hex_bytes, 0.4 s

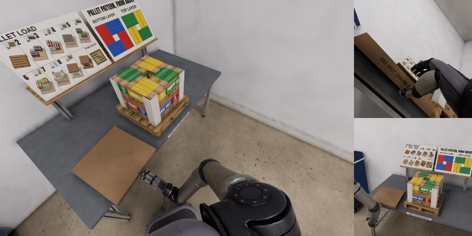R -165 763 194, -83 32 45, -28 -95 15, 55, tips 13 6 105, 18 73 105, 4 73 105, -11 75 102. Base. Head -23 53. Camera 790, 0 80 61, 100 0 0

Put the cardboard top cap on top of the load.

7FE80F83480F8038074A6800800800800800800800800800800800800800800800800800
